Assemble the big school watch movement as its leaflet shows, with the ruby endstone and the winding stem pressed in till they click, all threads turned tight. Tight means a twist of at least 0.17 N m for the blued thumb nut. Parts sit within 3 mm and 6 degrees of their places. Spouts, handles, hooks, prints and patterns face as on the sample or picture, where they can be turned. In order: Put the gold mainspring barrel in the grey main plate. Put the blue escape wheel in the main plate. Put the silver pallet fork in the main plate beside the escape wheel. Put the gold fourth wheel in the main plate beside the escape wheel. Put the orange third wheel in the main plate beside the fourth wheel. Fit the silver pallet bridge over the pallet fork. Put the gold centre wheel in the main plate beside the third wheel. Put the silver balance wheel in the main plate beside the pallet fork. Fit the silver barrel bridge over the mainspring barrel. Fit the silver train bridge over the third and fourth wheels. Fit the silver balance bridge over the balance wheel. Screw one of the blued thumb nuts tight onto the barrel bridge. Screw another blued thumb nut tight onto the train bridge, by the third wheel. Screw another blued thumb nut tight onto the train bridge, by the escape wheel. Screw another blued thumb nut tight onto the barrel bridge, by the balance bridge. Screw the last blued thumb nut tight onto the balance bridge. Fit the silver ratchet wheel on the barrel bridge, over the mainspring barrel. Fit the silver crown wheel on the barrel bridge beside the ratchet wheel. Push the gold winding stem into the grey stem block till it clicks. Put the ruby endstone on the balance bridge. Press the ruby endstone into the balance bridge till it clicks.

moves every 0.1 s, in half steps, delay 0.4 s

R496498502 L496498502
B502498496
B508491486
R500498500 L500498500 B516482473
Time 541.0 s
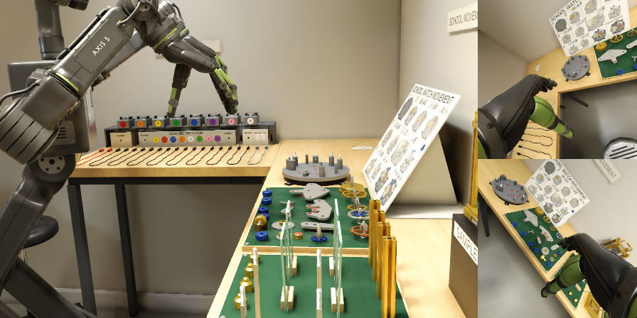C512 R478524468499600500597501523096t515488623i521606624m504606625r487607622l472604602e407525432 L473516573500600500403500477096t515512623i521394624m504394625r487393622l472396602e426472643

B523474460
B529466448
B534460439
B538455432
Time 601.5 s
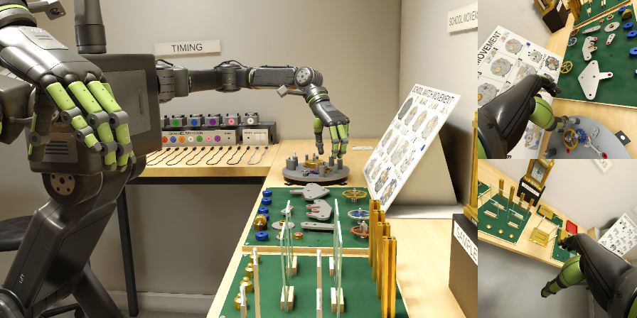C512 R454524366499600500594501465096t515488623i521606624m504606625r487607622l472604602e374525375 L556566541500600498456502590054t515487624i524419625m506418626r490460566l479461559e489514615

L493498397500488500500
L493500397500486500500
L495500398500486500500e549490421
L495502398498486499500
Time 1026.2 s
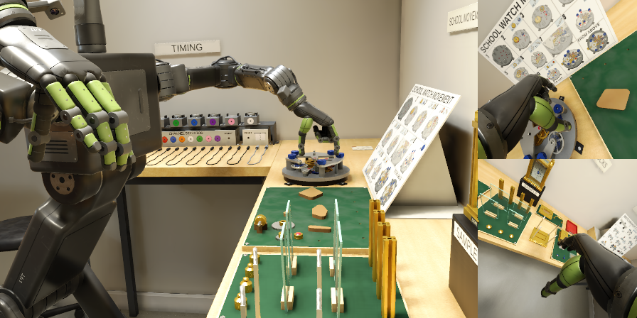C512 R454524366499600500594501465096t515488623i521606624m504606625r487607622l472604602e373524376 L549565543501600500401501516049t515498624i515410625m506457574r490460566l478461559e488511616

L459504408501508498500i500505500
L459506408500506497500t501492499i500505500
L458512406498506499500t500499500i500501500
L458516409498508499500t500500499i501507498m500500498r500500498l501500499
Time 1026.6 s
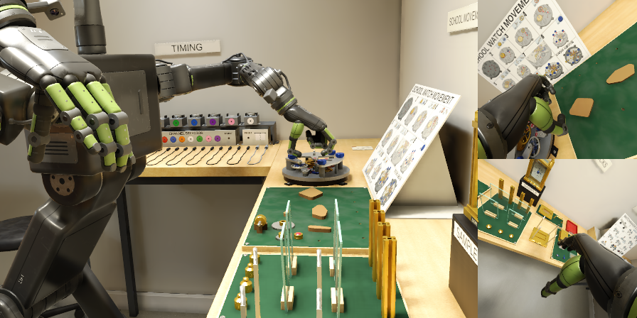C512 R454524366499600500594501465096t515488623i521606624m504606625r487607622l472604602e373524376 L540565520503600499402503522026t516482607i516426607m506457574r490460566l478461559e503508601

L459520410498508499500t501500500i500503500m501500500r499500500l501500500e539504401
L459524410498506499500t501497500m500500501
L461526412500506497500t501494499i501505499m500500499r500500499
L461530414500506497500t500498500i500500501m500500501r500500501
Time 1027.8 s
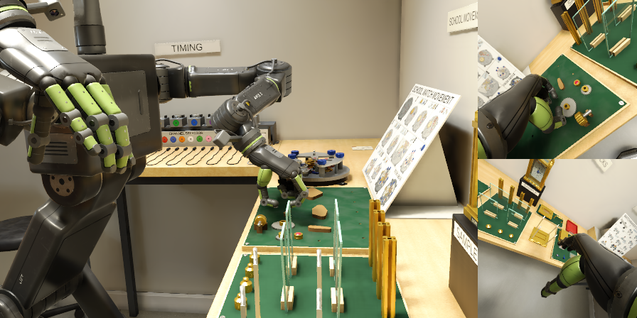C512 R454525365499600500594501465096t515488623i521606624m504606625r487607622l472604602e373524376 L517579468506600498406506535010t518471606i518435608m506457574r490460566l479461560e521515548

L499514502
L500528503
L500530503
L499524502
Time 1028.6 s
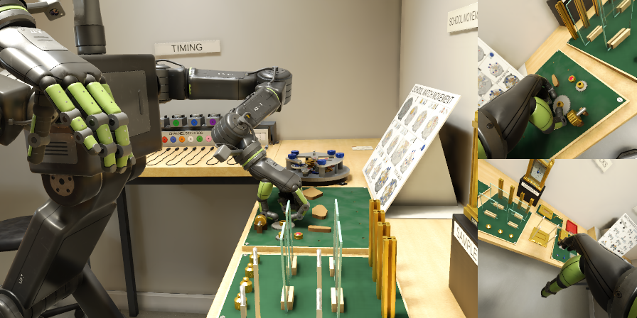C512 R454525366499600500594501465096t515488623i521606624m504606625r487607622l472604602e373524376 L517586468506600498406506535011t518472607i517434608m506457574r490460566l478461560e521520547

L501500506t500495501i501505500
hold
Li501505500
Lt500498500i500505500
Li500503500
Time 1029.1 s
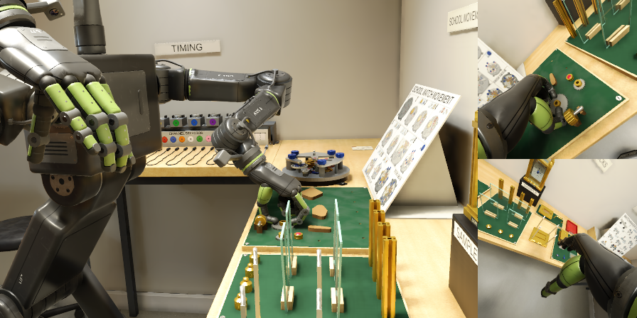C512 R454524366499600500594501465096t515488623i521606624m504606625r487607622l472604602e373524376 L517588468506600497406507535011t517472606i517434608m506457574r490460566l478461560e521521547

Lt500503500i500501499
Lt501500499i501503498m500500499r500500498l500500498
Lt501497498i501504497m500500497r500500497l501500497
hold
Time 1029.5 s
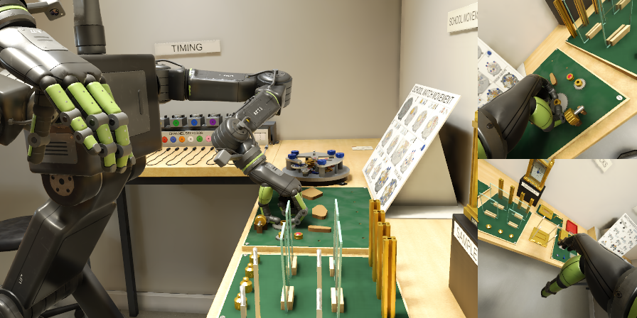C512 R454525366499600500594501465096t515488623i521606624m504606625r487607622l472604602e373524376 L517588468506600497406507535003t517467606i518440608m506457574r490460566l478461560e521521547

Lt500496499i500505499m500500497r500500497l501499497
Lm500500497r500500497
Lt500496499i501506498m500500497l501499498
L500494503m500500497r500500497l500500498
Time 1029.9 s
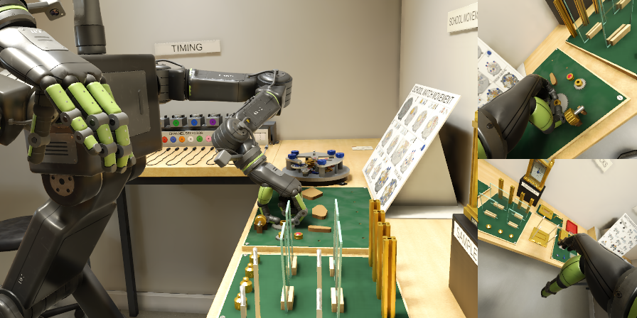C512 R454525366499600500594501465096t515488623i521606624m504606625r487607622l472604602e373524376 L517588468506600497406507535003t518467605i519441607m506457573r490460565l478461558e521521547

L500488503
L499482502m500500497r500499497l500500498
L499480502
L499480502m500500497r500499498l500499498
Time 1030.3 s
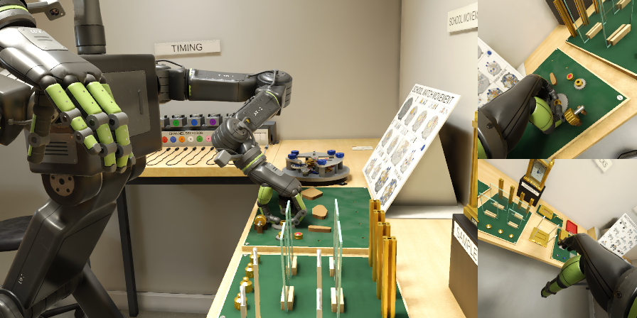C512 R454524366499600500594501465096t515488623i521606624m504606625r487607622l472604602e373524376 L517588468506600497406507534002t518466606i518442608m506457569r490460561l479460555e521521547

L499482502e501486498
Le501488498
Lm500499499r500499499l500499499
L500496503
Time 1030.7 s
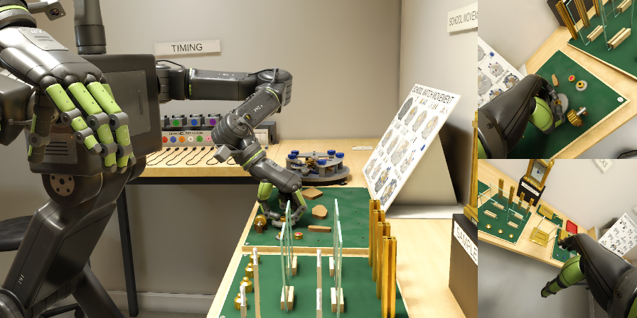C512 R454524366499600500594501465096t515488623i521606624m504606625r487607622l472604602e373524376 L517585468506600497406507534002t518466606i518442608m506457565r490459558l479460553e521519548

hold
Lt499496498m500499499r499499499
L497498503
L499492507
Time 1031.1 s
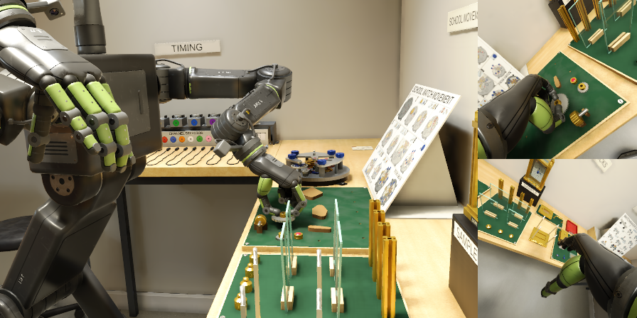C512 R454524366499600500594501465096t515488623i521606624m504606625r487607622l472604602e373524376 L517583468506600497406507534003t518466606i518442608m506456563r490458557l478459551e521518548

L503480513500502500500
L511470534
L518470566500506500500
Re500502500 L526472588500508500500e490472605
L529470598500508500500e479472614
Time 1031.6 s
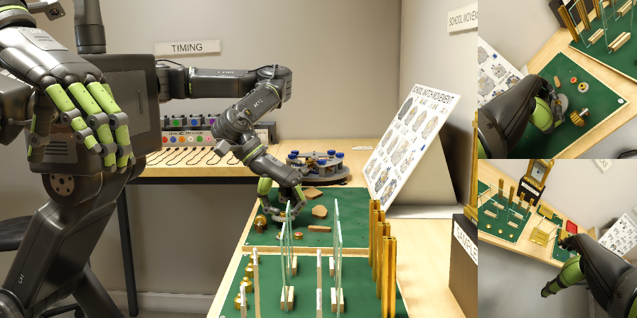C512 R454525366499600500594501465096t515488623i521606624m504606625r487607622l472604602e373524376 L517583468506600497406507535003t517466606i518442608m506455562r490458556l478458551e521517548

L529470598500508500500e469476621
L527470597499508502500e455480618
L529472598499508502500
L530474599500508500500
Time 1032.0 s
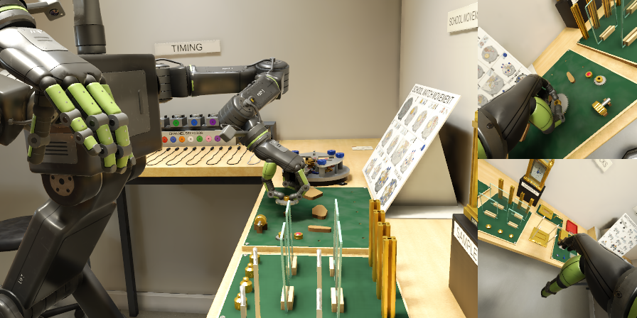C512 R454525366499600500594501465096t515488623i521606624m504606625r487607622l472604602e373524376 L521577480506600497408507538003t517466606i518442608m506455562r490458556l478458551e520513564

L530476599500508500500
L529478598500510500500
L530480599500510500500
L530484599500508500500
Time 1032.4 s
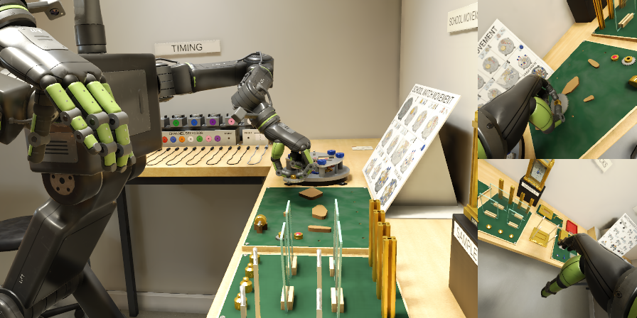C512 R454524366499600500594501465096t515488623i521606624m504606625r487607622l472604602e373524376 L528571501506600496410507544003t517466606i518442608m506455562r490458556l478458551e511509590

L532488600500508500500
L531492602500508500500
L531494602500510500500
L532496600500510500500
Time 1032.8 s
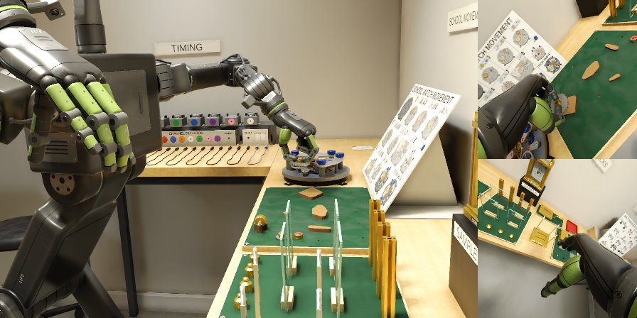C512 R454524366499600500594501465096t515488623i521606624m504606625r487607622l472604602e373524376 L535566523505600497414506550003t517466606i518442608m506455562r490458556l478458551e493510612

L530500599501508498500e448516520
L530502599501508498500e456516513
L530504599502510501500e468514510
L532502600502510501500
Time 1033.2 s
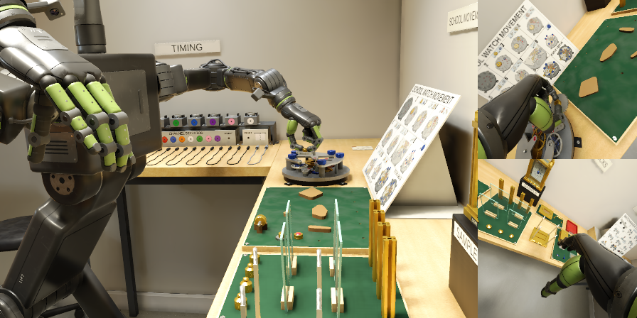C512 R454524366499600500594501465096t515488623i521606624m504606625r487607622l472604602e373524376 L542565548504600496417506556003t517466606i518442608m506455562r490458556l478458551e472514625

L528510590501508498500
L522520572501508498500
L513528547
L506528521
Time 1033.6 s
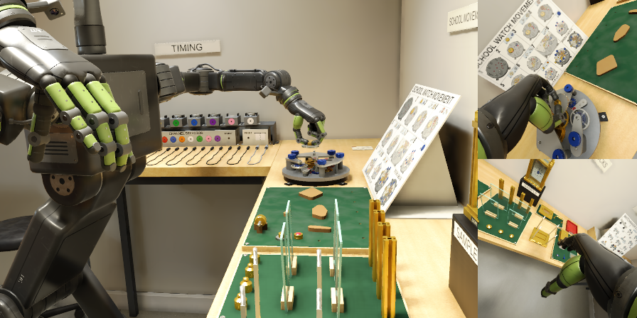C512 R453524366499600500594501465096t515488623i521606624m504606625r487607622l472604602e373524376 L548565567504600496420505560003t517466606i518442608m506455562r490457556l478458551e465517627

L502520504
L500508500
hold
hold
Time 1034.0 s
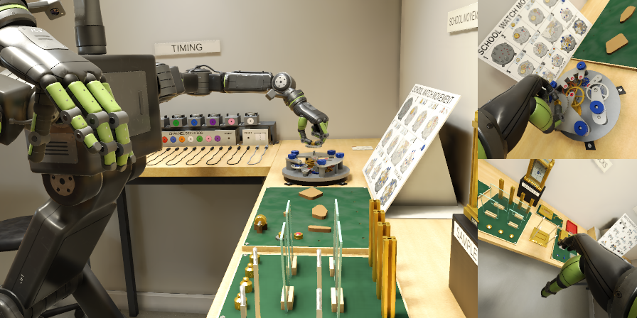C512 R454524366499600500594501465096t515488623i521606624m504606625r487607622l472604602e373524376 L553570583503600496424505565003t517466606i518442608m506455562r490458556l478458551e464517627

hold
hold
L500498497
hold
hold
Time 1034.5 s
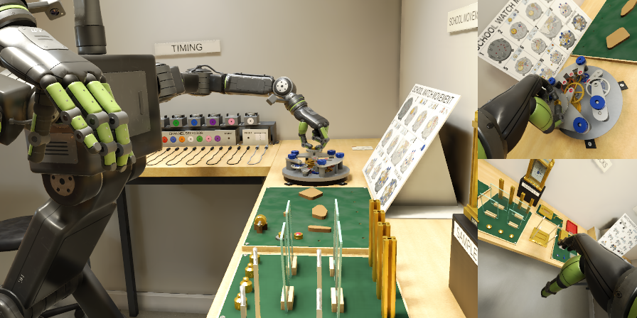C512 R454524366499600500594501465096t515488623i521606624m504606625r487607622l472604602e373524376 L553572583504600496424505565003t517466606i518442608m506455562r490457556l478458551e464517627

hold
L500504500
L500508500500502503500
L498510499
L498508499
hold
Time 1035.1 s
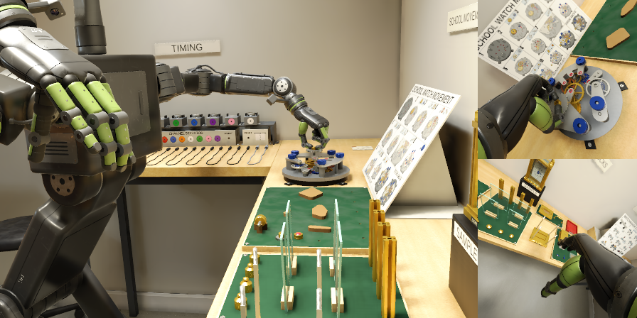C512 R454524366499600500594501465096t515488623i521606624m504606625r487607622l472604602e373524376 L554572583504600496424505565003t517466606i518442608m506455562r490457556l478458551e464517627

hold
hold
L500500500
L500504500
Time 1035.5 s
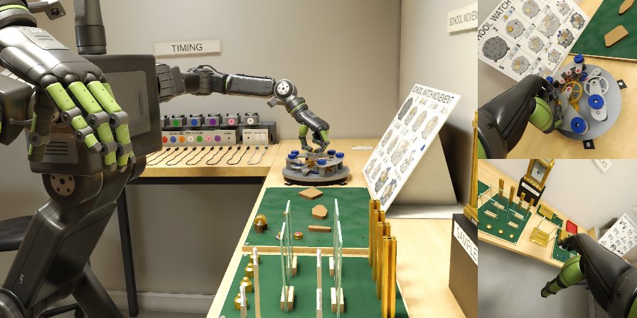C512 R454524366499600500594501465096t515488623i521606624m504606625r487607622l472604602e373524376 L553575583502600497424504565003t517466606i518442608m506455562r490457556l478458551e465517627

L500504500
L500502500
hold
L498500499
hold
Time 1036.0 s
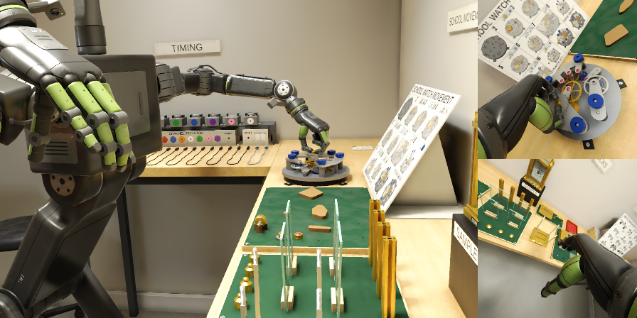C512 R454524366499600500594501465096t515488623i521606624m504606625r487607622l472604602e373524376 L553576583502600497424504565003t517466606i518442608m506455562r490457556l478458551e465517627

hold
Lt500497499i501504498
Lt500499499i500502499
Lt500501500i500499500
Lt500503500i500497500
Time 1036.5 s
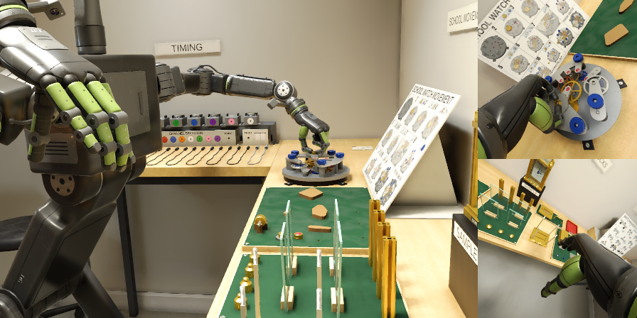C512 R454524366499600500594501465096t515488623i521606624m504606625r487607622l472604602e373524376 L553576583502600497424504565003t517466606i519442608m506455562r490457556l478458551e465517627

Lt500504501i500497500
hold
Lt500502500
Lt500502500
hold
L500492500
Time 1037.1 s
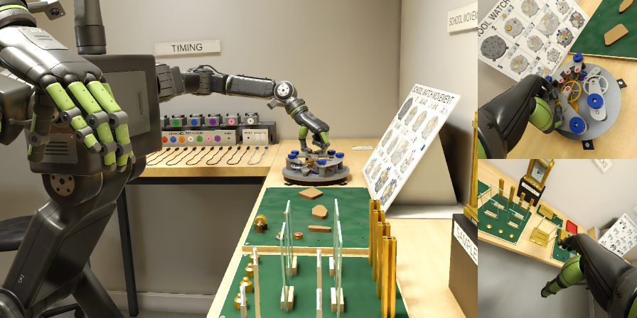C512 R454524366499600500594501465096t515488623i521606624m504606625r487607622l472604602e373524376 L553576583502600497424504565007t517469606i518439608m506455562r490457556l478458551e465517627

L500484500
L500472500t500499500i500498500m500501504r500502502l500501501
L500466500m500501506r500502506l501502505
L500470500m500500506r500500505l500501504
L498480499m500500506r500500503l500501503
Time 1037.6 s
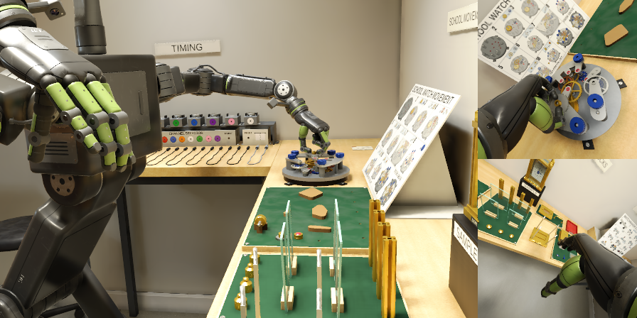C512 R454524366499600500594501465096t515488623i521606624m504606625r487607622l472604602e373524376 L553575583502600497424504565010t517471606i518438608m506455562r490457556l478458551e465517627

L500490500m500500505r500500502l500500502
Lm500501505r500500502
Lr500500502l501500502
Lr500500502
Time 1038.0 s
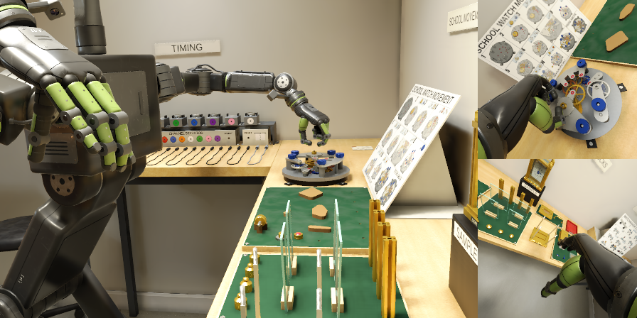C512 R454524366499600500594501465096t515488623i521606624m504606625r487607622l472604602e373524376 L553569583502600497424504565009t517470606i518436608m506456569r490459561l478460555e465516627

Lr500500502l501500502
Lt500503505i499496506m500500504
Lt500514514i499483515m499496522r500501501
Lt501526518i503468516m498475542r500501501l500501501
Lt499534512i505467509m499451544
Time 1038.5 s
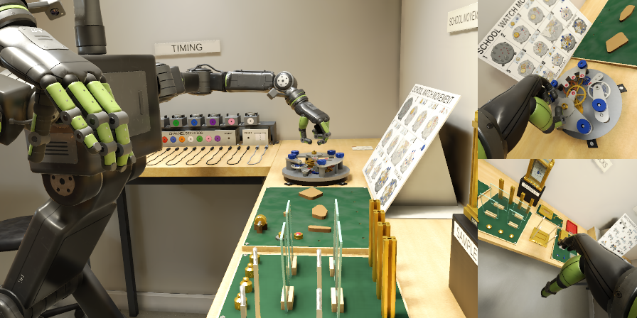C512 R454524366499600500594501465096t515488623i521606624m504606625r487607622l472604602e373524376 L554568583502600497424504565008t517470606i518436608m506457574r490459564l479460558e465516627

Lt499529503i506477501m500443527r500500501
Lt497517499m502463508
Li502497499m502481500
Lm501493500
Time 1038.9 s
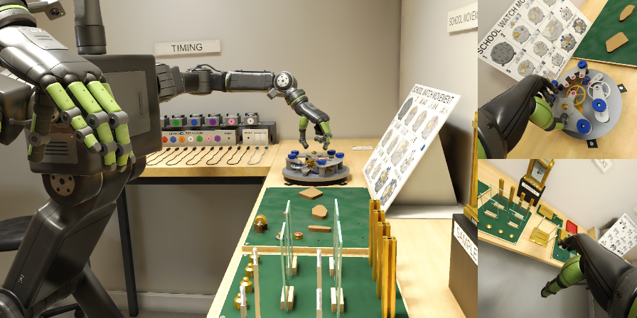C512 R454524366499600500594501465096t515488623i521606624m504606625r487607622l472604602e373524376 L554569583502600497424504565061t518495625i520404626m504434617r490460565l478461559e465516627

L498496499t500495501i500504501m500507500
L496486492500498500500t500485501i500515501m500512500
L494478479t500485501i500515501m500512500
L485482452500494500500t500488500i500511500m500512500
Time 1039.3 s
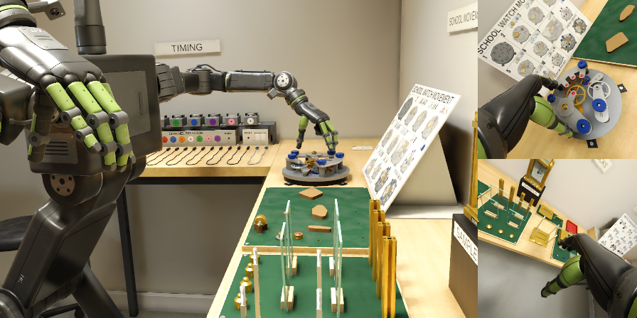C512 R454524366499600500594501465096t515488623i521606624m504606625r487607622l472604602e373524376 L554569583502600497424504565096t515512623i523395624m506396625r490460566l478461559e465516627

L476490421500488500500t500488500i500510500m500512500
L472494405500484500500t500487500i500511500m500512500
L469492398500484500500t500487500i500511500m500512500
L468494397500484500500t500489500i500511500m500512500
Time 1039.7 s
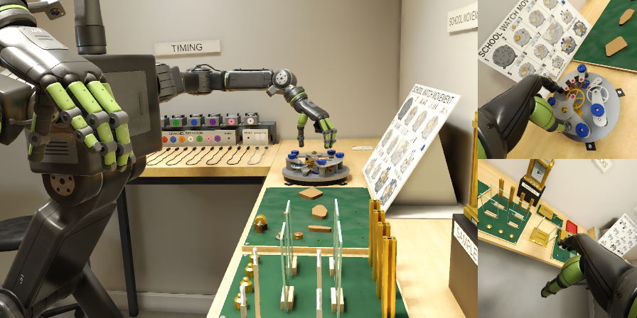C512 R454524366499600500594501465096t515488623i521606624m504606625r487607622l472604602e373524376 L552565578502600497423504563072t515496624i523410626m506409625r490460566l478461559e465516627

L469496398500484500500t500491500i500512500m500512500
L469498398499484502500t500491500i500512500m500511500
Re500498500 L471496399499484502500t500492500i500506500m500505500e571480463
L470498401500484500500t500497500i500504500m500503500e579474453
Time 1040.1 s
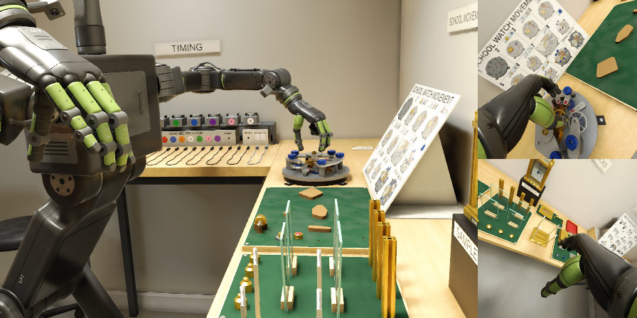C512 R453524366499600500594501465096t515488623i521606624m504606625r487607622l472604602e373524376 L546564559503600497417504555046t515483624i523422626m506423625r490460566l478461559e468515626

L468498400498484499500i500502499m500502499e587474437
L468502400500482500500t500496499i500504499m500504499r500500499l501499499e594476422
L469504398500482500500t500498500i501500500m500501500r501500500l501500500e596474408
L470506401500484500500i500499500r500500501
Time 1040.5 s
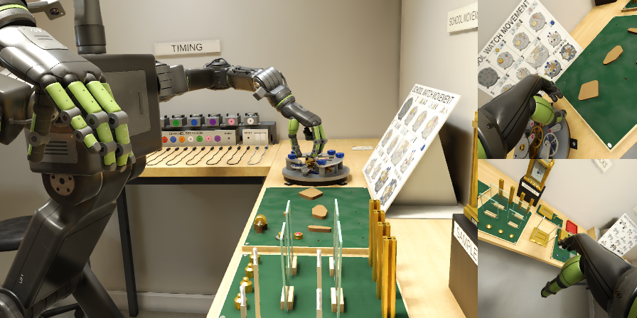C512 R454524366499600500594501465096t515488623i521606624m504606625r487607622l472604602e373524376 L540564537504600498411505545024t515473625i523434626m506434625r490460566l478461559e481512620

L468506402500484500500r500500501l500500501
L468508400500484500500m500499500
L470510401500484500500
L468510402500484500500e544498363
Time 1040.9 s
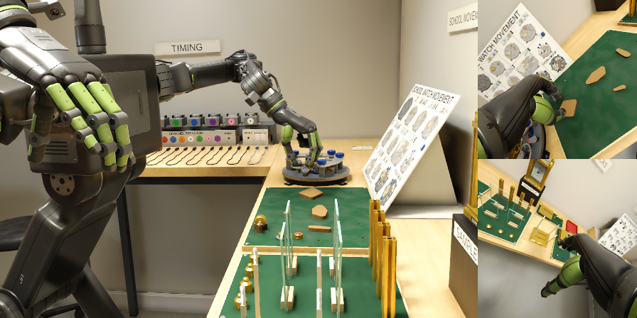C512 R454525366499600500594501465096t515488623i521606624m504606625r487607622l472604602e373524376 L533565514505600498406505534019t515471624i524436625m506436625r490460566l479461559e501507604

L467512401500484500500e531502363
L467514401498486499500e517508367
L467514404498486499500e503514369
L468512402500484500500e494518374
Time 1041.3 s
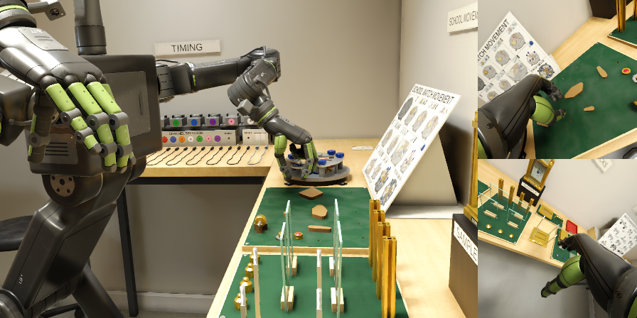C512 R454524366499600500594501465096t515488623i521606624m504606625r487607622l472604602e373524375 L527567492505600499403505522021t515471625i523435625m506435625r490460567l479461560e517505576

L469514405499484502500e483520378
L471516415498488499500
L477516430498490499500
L484522459
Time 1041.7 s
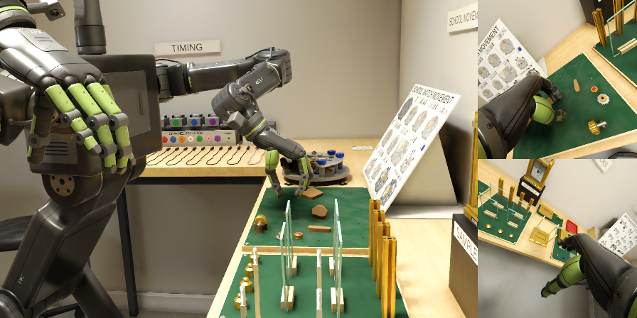C512 R454525366499600500594501465096t515488623i521606624m504606625r487607622l472604602e373524376 L520570470506600499401506510021t515471625i523435625m506435625r490460567l479461560e521507547

L493522487
L498514499
L500502503500498500500
hold
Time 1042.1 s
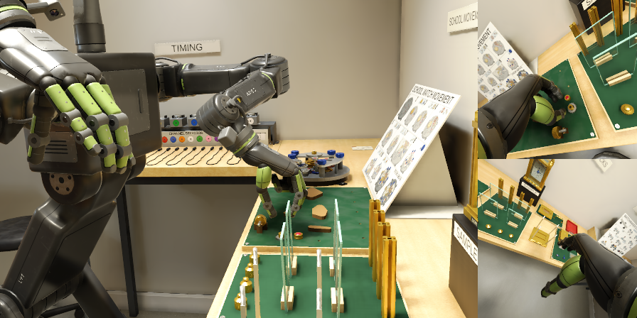C512 R454525365499600500594501465096t515488623i521606624m504606625r487607622l472604602e373524376 L514575452505600500400505501021t515471625i523435625m506435625r490460567l479461560e516513523

hold
hold
hold
L499498504
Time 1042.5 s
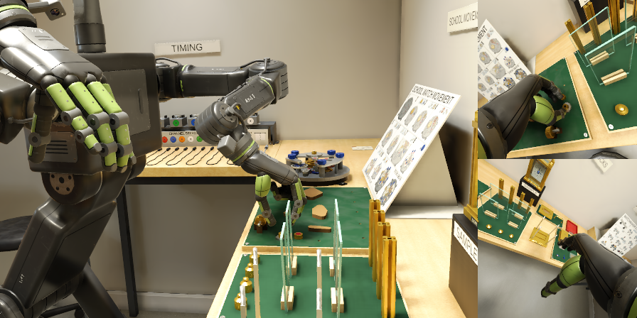C512 R454524366499600500594501465096t515488623i521606624m504606625r487607622l472604602e373524376 L514577451505600500400505500021t515471625i523435625m506435625r490460567l479461560e516514522

L501498506
hold
hold
hold
L497512503
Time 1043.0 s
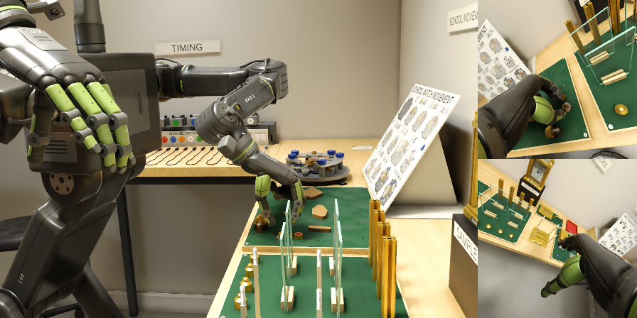C512 R454525366499600500594501465096t515488623i521606624m504606625r487607622l472604602e373524376 L514577451505600500400505500021t515471625i523435625m506435625r490460567l479461560e516514522

L496526502498502499500
L497530503
L497524503e498510496
L497512503e496504492
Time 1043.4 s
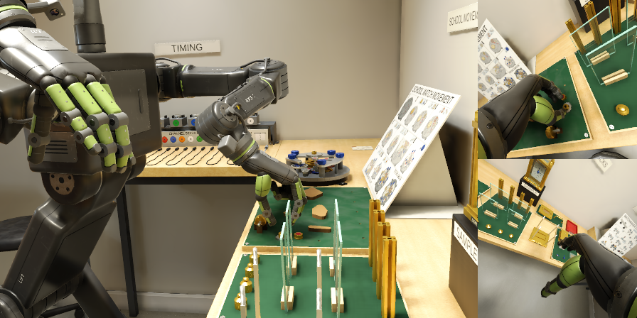C512 R454524366499600500594501465096t515488623i521606624m504606625r487607622l472604602e373524376 L514578452505600500400505500021t515471625i523435625m506435625r490460567l479461560e516515522

Le498500496
hold
hold
Lt500494500i500504500m500505500
